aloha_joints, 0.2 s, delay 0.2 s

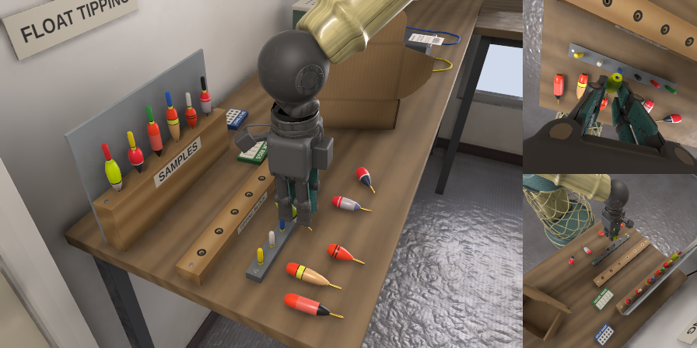R joints 136 23 34 103 -48 -59 48, 731 -141 890, -4 -2 -100, -5 -100 3, 19. Torso joints 489. Camera 603 321 1333, 29 -73 -62, -94 -35 -3
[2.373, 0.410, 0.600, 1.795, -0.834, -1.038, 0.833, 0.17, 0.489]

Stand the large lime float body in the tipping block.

[2.449, 0.287, 0.539, 1.849, -1.038, -0.765, 1.081, 0.12, 0.488]
